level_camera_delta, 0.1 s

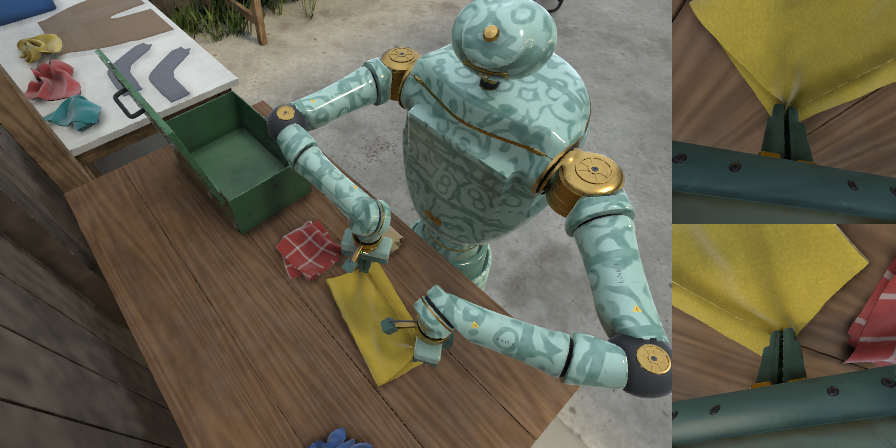R 56 833 474, 0 100 0, -96 0 28, 2. L 173 834 265, 1 100 0, 27 0 96, 3. Base. Camera 863, -2 81 59, 100 2 0

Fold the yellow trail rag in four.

R504505502500502500498 L501505501499503500501
